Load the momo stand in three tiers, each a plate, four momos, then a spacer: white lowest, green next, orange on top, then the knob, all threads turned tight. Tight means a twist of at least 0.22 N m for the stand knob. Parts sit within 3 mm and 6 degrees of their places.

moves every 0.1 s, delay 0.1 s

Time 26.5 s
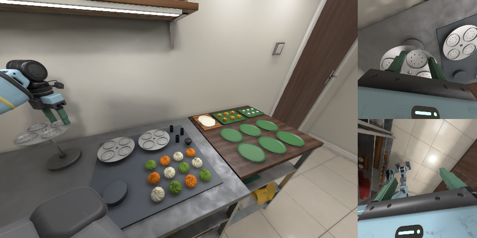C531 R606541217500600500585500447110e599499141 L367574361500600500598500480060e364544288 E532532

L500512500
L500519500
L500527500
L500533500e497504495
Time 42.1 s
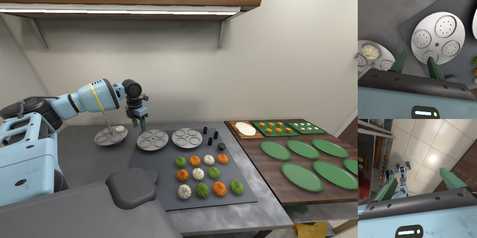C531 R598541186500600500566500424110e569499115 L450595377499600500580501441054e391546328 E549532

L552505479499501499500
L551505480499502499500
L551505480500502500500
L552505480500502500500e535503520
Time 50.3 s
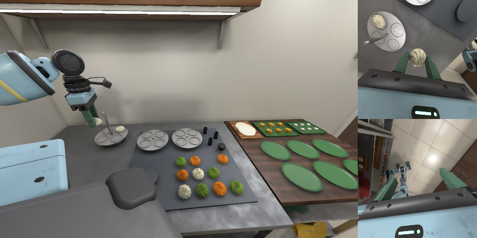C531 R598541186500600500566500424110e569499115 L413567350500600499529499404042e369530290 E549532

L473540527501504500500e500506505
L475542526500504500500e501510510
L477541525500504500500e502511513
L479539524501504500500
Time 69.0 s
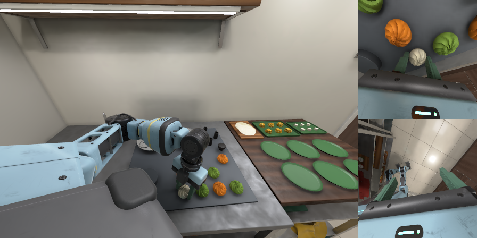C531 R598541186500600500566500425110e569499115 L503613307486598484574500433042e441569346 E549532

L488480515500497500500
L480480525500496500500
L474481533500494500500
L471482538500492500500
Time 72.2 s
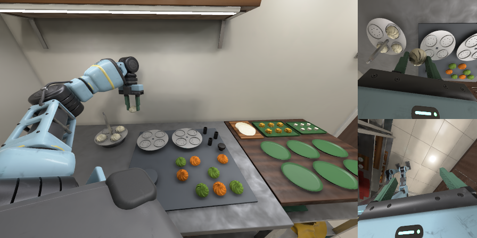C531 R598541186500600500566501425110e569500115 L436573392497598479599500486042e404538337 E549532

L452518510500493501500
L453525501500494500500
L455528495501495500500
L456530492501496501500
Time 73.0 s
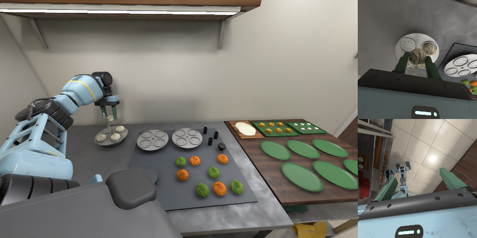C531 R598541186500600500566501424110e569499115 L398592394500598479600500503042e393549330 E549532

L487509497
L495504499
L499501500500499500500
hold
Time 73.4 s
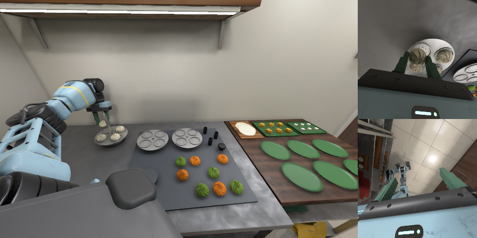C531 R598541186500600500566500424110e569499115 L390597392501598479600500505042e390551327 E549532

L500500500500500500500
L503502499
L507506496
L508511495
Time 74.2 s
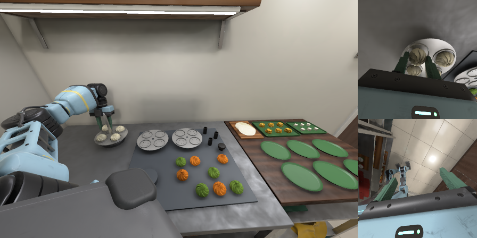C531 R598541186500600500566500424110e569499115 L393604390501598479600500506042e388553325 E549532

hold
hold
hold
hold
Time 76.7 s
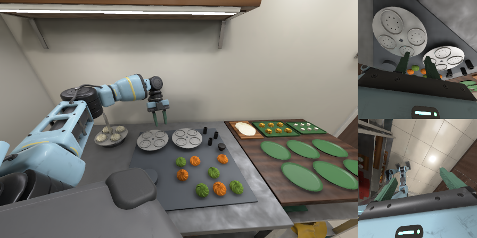C531 R598541186500600500566500424110e569499115 L478594384515593467591500541039e419541344 E549532

L553507488497493498500e529495508
L553506489498493498500
L554506489498493498500
L554506489497493498500
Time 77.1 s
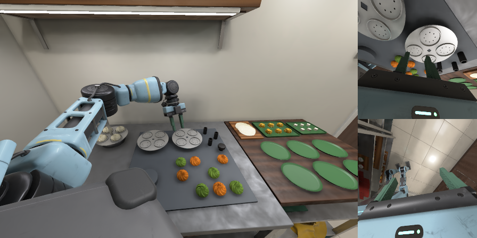C531 R598541186500600500566500424110e569500115 L501597379520591465586501551039e432540348 E549532

L554507489497493498500
L554507488498493498500e538501502
L553506488498493498500
L549505490498494498500
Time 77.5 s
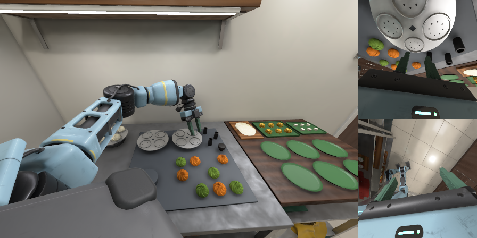C531 R598541186500600500566500424110e569500115 L525600374526589463581501559039e448541349 E549532

L537504493498495498500
L524503495
L511501498500499499500
L503501499
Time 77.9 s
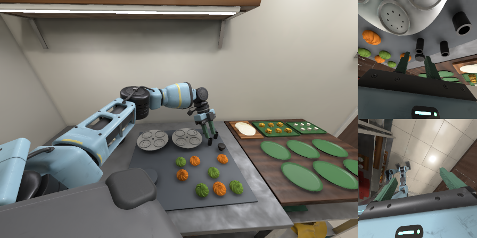C531 R598541186500600500566500425110e569499115 L541601370530588463576501565039e461543348 E549532

hold
hold
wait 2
L499500500
hold
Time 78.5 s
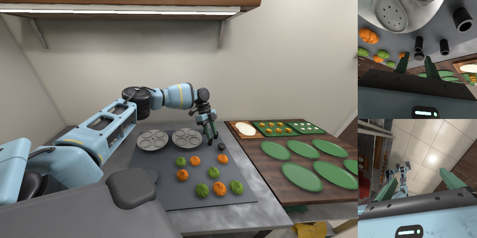C531 R598541186500600500566500424110e569499115 L542601370531588463576500565039e461543348 E549532

hold
hold
L500504500
L499509501500499500500
L499515501
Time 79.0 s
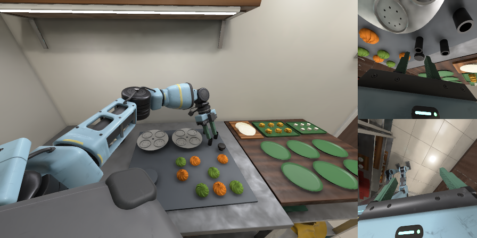C531 R598541186500600500566500424110e569499115 L542602370531588463576500565039e461543348 E549532

L499518500
L500516500
L500510500
L500505500
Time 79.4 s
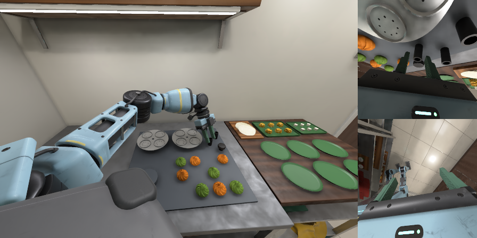C531 R598541186500600500566500424110e569499115 L541609370531588463576500566039e461547348 E549532

hold
hold
L500499500500500500460
hold
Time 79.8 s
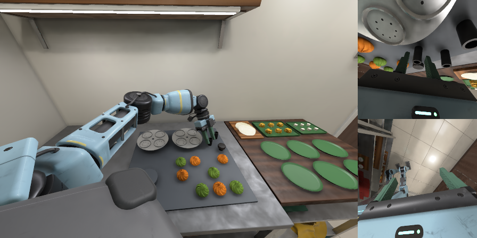C531 R598541186500600500566500424110e569499115 L541610370531588463576500565039e461547348 E549532

L500500500
hold
hold
hold
L500492500e500493500
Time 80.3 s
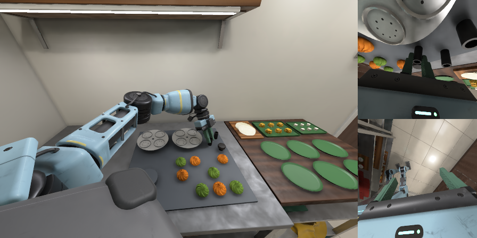C531 R598541186500600500566500424110e569499115 L541610370531588463576500565021e461547348 E549532

L499484500e498488500
L493477501500499500500
L484474501500497500500
L473470503500494500500
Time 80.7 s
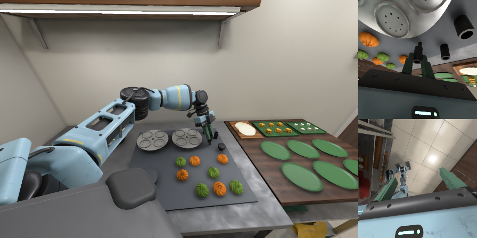C531 R598541186500600500566500424110e569499115 L539603370532588464575500566021e459544348 E549532

L464468504500493500500
L457468505500492500500
L454470505499491500500
L452474505499490500500
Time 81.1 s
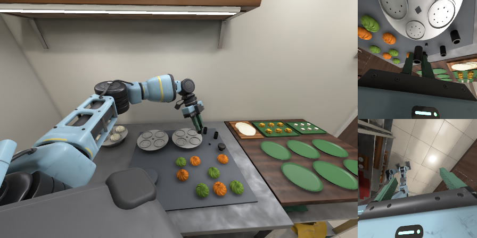C531 R598541186500600500566501424110e569500115 L523589372536588468567500575021e441538348 E549532

L451478506500490500500e452497489
L449482506500490500500
L448485506499490500500
L446488506499490500500
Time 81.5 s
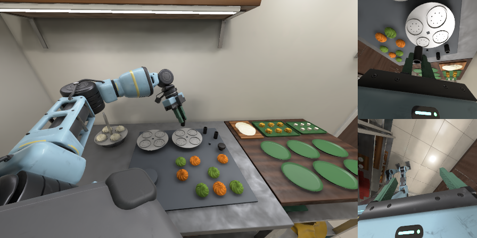C531 R598541186500600500566501425110e569499115 L501580375541587474554500584021e420537344 E549532

L446490506500490500500
L446490506500489501500
L447490506500489501500
L447491506499490500500
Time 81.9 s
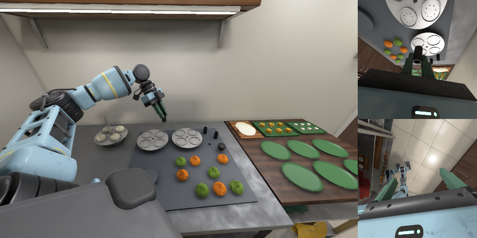C531 R598541186500600500566501424110e569499115 L478575377545587481540500592021e402543336 E549532

L446491506499490500500
L446491506500489500500
L446490506500489500500
L447490506500490500500
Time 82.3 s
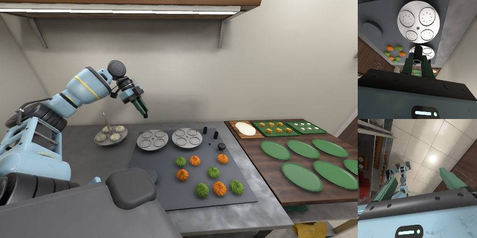C531 R598541186500600500566501425110e569499115 L455571380548587488524500597021e390550327 E549532

L447491506500490500500e484505483
L446491506500489501500e486501485
L446491506500489501500e488499487
L448491506500489500500e489496488
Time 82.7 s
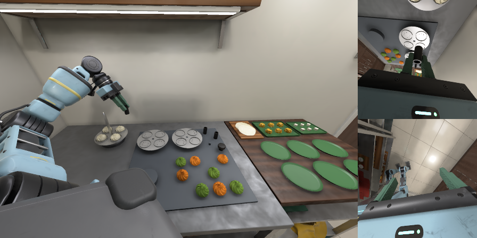C531 R598541186500600500566500424110e569499115 L431566383549587496508500600021e384553320 E549532

Re500499501 L452491506500490500500e490490489
L462493505500493500500e494490491
L476496503500495500500e496491495
L489498501e497494497
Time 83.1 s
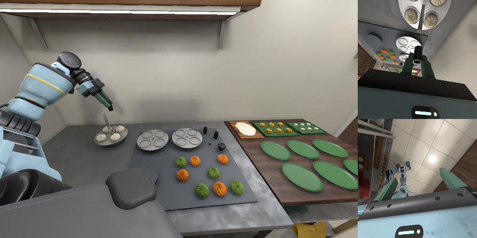C531 R598541186500600500566500424110e569499115 L413563385550587502495500600021e380550316 E549532

hold
hold
hold
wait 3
L501500500
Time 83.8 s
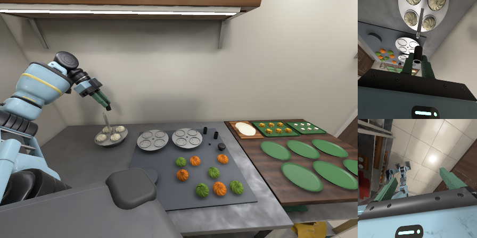C531 R598541186500600500566500424110e569499115 L411563385549587503494500600021e379549315 E549532

hold
hold
hold
L494501498
L489502495500500501500e494493491
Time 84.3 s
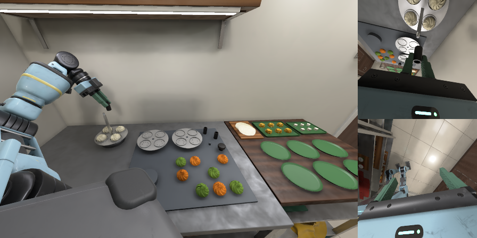C531 R598541186500600500566500424110e569499115 L411563385549587503494500600021e379549315 E549532

L485503494e492491487
L485504493e493493490
L491507496e495498493
L496510499e497500496
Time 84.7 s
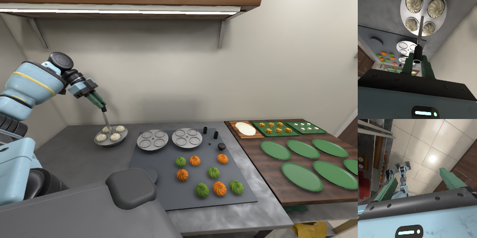C531 R598541186500600500566500425110e569499115 L405564383549587503494500600021e376546310 E549532

L499511500e497500495
L500511500
L500512500
L500515500
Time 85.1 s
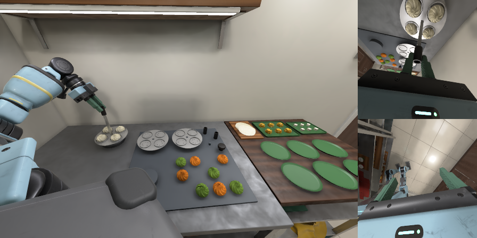C531 R598541186500600500566500424110e569500115 L405569383549587503494500600021e375547308 E549532

L500520500
L500526500
L500530500
L500533500
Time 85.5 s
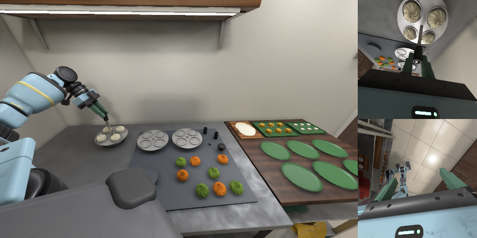C531 R598541186500600500566500424110e569500115 L405578382549587503494500600021e374548306 E549532

L500535501e498507495
L500534501e499510497
L500531500
L499528500
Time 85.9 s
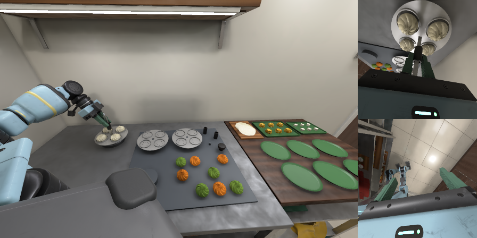C531 R598541186500600500566501425110e569499115 L404592382549587503494500600021e373551304 E549532

L499519500
L500510501500500501511
L500504501
hold
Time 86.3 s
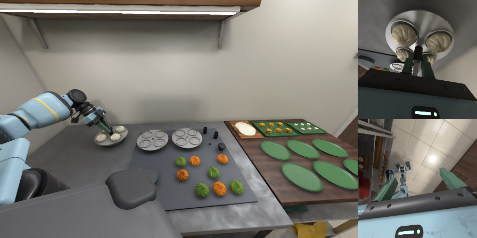C531 R598541186500600500566500425110e569499115 L404601382549587503494500600023e372552304 E549532

hold
hold
hold
L495494499
L489488499
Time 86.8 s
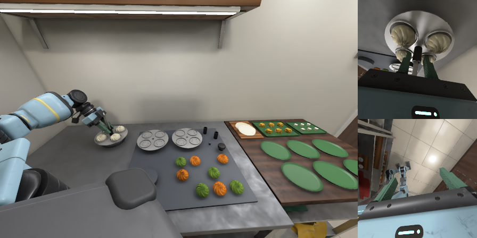C531 R598541186500600500566500424110e569499115 L404601382548588502495500600032e373552304 E549532

L484483499
L482480497
L483479492500501500500
L488480485500502501500
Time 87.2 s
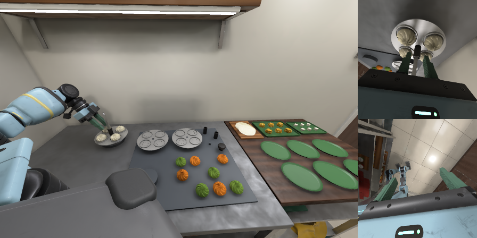C531 R598541186500600500566500424110e569499115 L397593381548588502495500600032e372551303 E549532

L499487473500503503500e490500477
L510495461500505504500e487502467
L520501456500507505500e488502466
L528505458499508506500e491499471
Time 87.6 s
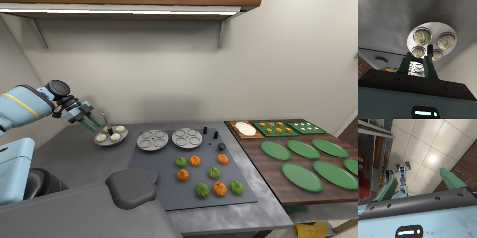C531 R598541186500600500566500424110e569499115 L398589368544590500500500600032e368550294 E549532

L537508471500511508500e497497490
L544510488501514510536e504495513
L547511507501515511500e511494534
L545510521501515510500e518493548
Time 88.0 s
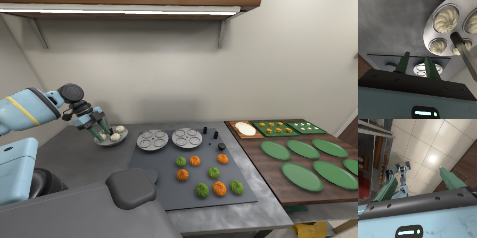C531 R598541186500600500566500425110e569499115 L415592358531595494518500598047e366548289 E549532

L543509529502514510500e524494553
L541509531503514510500e527497550
L540509532504514509500
L540508532505513509500
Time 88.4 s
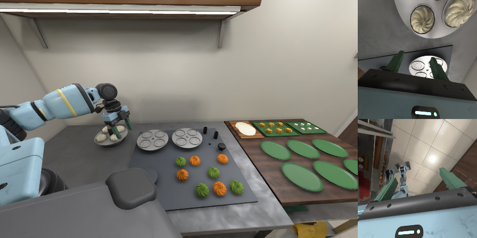C531 R598541186500600500566500424110e569499115 L433596371515599493539501592068e376546311 E549532

L539508532505513509500
L536507530505512508500
L528506523504509506500
L518503515503506503500
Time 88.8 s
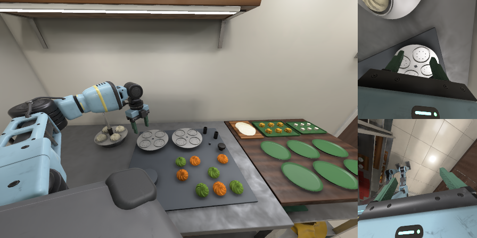C531 R598541186500600500566500425110e569499115 L449599384502600498555501583068e392547329 E549532

L508501507502503501500
hold
hold
hold
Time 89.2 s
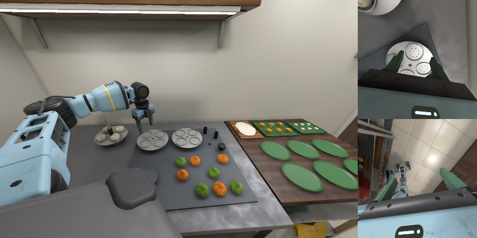C531 R598541186500600500566500424110e569499115 L453600387500600500559500581068e397547333 E549532

L499504498500497500500
L498508497500494500500
L497514496500492500500
L497519495500491500500
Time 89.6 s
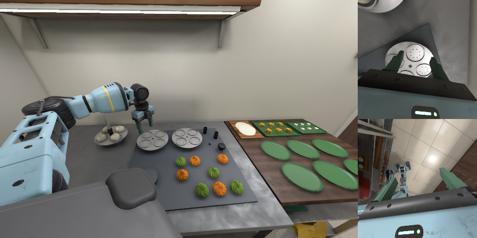C531 R598541186500600500566500424110e569499115 L452602386500600500554500584068e397548333 E549532

L498518497
L499513499
L500508500
L500504500
